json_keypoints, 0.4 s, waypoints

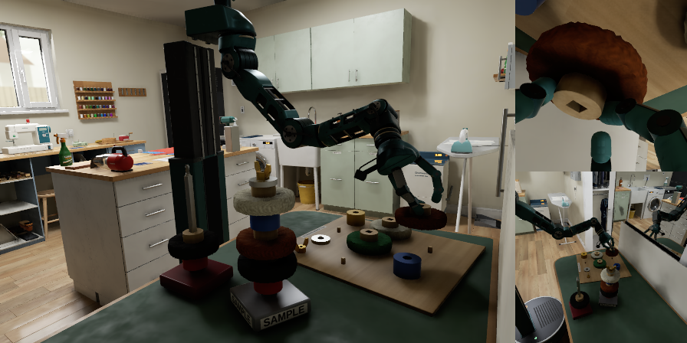R 650 -282 126, 50 -14 -86, 26 96 0, 39, tips 0 -49 153, 5 3 150, -24 14 152. Base. Camera 585 -1089 352, -38 91 -18, 93 38 -5
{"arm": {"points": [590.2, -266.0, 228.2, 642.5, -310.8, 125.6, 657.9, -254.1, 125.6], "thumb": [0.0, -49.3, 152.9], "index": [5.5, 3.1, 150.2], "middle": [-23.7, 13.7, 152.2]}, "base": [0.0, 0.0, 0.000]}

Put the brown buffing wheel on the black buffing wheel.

{"arm": {"points": [480.6, -340.1, 303.1, 534.9, -374.4, 199.3, 544.8, -331.4, 199.7], "thumb": [0.0, -36.6, 151.0], "index": [-2.7, -0.9, 145.2], "middle": [-24.3, 14.1, 152.6]}}
